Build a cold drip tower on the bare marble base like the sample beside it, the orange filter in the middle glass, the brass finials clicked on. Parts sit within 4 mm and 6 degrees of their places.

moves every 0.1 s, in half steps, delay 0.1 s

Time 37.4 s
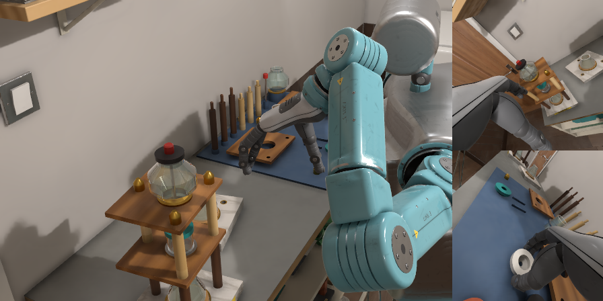C530 R580710681500600500413500450053t515513624i524582626m506580625e610636633 L512616443500600500599500484096t515512623i521394624m504394625e534611381

Rt500499500i500495500m500498500
Ri500495500m500501500
Rt500502500i500499500m500499500
Rt500509499i500498499m500496499
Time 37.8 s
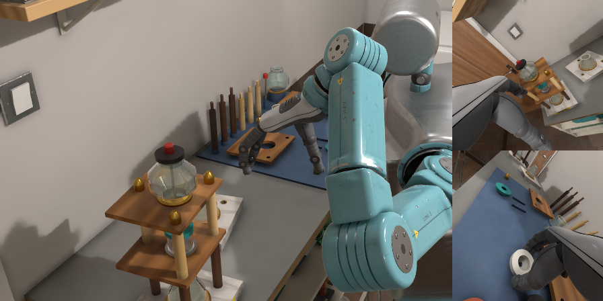C530 R580710681500600500413500450052t515511624i524578626m506579626e610636633 L512616443500600500599500484096t515512623i521394624m504394625e534611381

R500498500t501515498i500496499m500493498
R500482500t501515498i499495499
R497466495i499493499m500492498
R485456479e563494485
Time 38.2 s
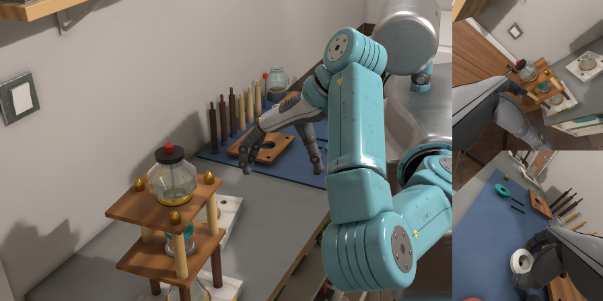C530 R580708681500600500413500450049t516514624i524578625m507578625e611635633 L512616443500600500599500484096t515512623i521394624m504394625e534611381

R473450463
R456456447
R442470427
R433478416
